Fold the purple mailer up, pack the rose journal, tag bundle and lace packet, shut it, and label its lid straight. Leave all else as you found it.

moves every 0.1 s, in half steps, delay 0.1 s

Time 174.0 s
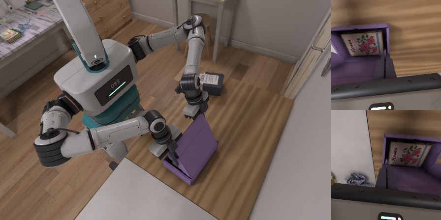C554 R492702329526595481566497575002e410619311 L523701369525595479556503583002e520627455

R483526509477494476500 L486526513484506471500
R485524509480494480500 L488524513486506472500
R491514506487496488500 L493514507493504485500
R496506503
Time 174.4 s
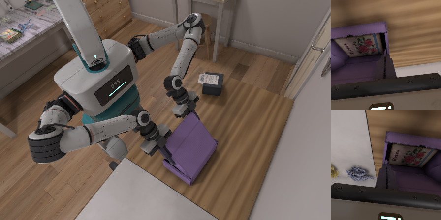C554 R489707331543584467563499578002e407615312 L520707372543584466560501580002e520628460

hold
hold
R500502502502500500513
hold
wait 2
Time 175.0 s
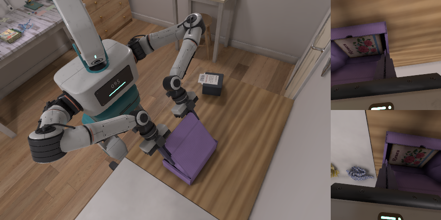C554 R488707331543584467563499578006e407615312 L520707372543584466561501579002e520628460

hold
hold
R491490506e495486507
R473470520
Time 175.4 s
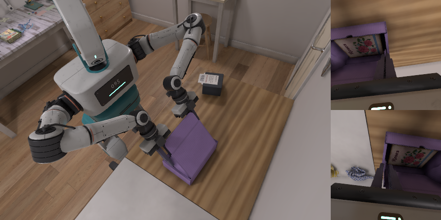C554 R488707331543584467562499578015e407615312 L520707372542584466561501579002e520628460

R466462525498502498500
R471470518
R478482500
R475488476498496500500
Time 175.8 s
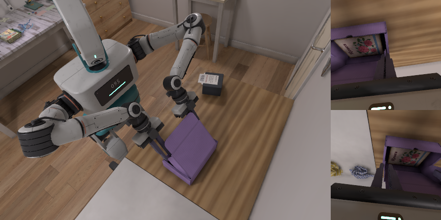C554 R482700336544583466563499578015e403610314 L520707372542584466561501579002e520628460

R479492467493486497506
R489496474489474494500
R499500482484462493515e455510476
R504502487480452490500e452520473
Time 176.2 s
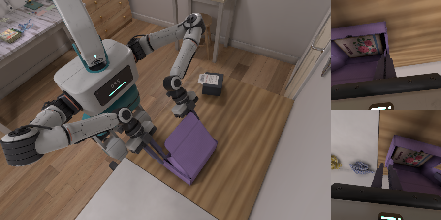C554 R478698330551580468551502586015e394611309 L520707372542584466561501579002e520628460

R506500491477446488515e443548456
R505502493475446489500e434578444
R507502493475446489509e430580453
R507502495477446488500e426576466
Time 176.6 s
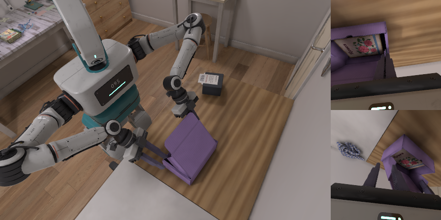C554 R479699328568570479514516598047e381621300 L520707372542584466561501579002e520628460

R506500497477446488508e424576474
R503500495475446489500e430564485
R503502495475446489509e438548494
R502504498478446490500e451536499
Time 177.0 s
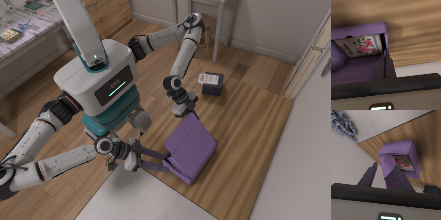C554 R480699327579561498476534591064e365636294 L520707372542584466561501579002e520628460

R500504498480452490508
R502500500484464491500
R502500500487474494500
R500502500489476496500
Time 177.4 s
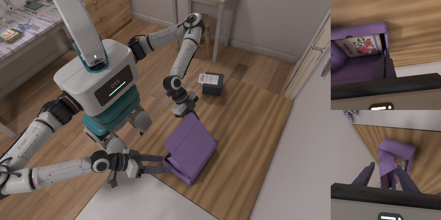C554 R481699327581556516452548574072e357640295 L520707372542584466561501579002e520628460

R500502498489476494508
R502502498489476494500e498506498
R502504500489476494500
R500506502491474494500
